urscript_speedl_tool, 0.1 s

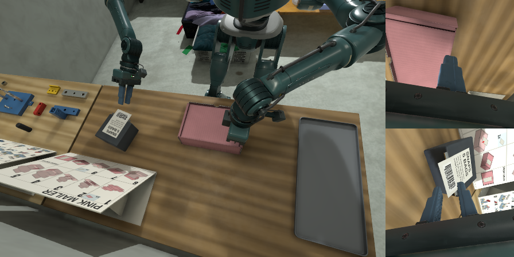R -375 588 418, -35 62 -70, -28 -78 -55, 26. L 43 540 222, -13 99 2, -28 -2 -96, 0. Base. Camera 702, -14 90 42, 99 16 0

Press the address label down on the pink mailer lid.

speedl(in_tool([-0.012, -0.017, 0.118, 0.00, 0.00, 0.00]), a=5) # right
rq_move(195) # right
speedl(in_tool([-0.004, -0.062, -0.005, 0.00, -0.04, -0.09]), a=5) # left
rq_move(255) # left
set_base([0.000, 0.000, 0.00])
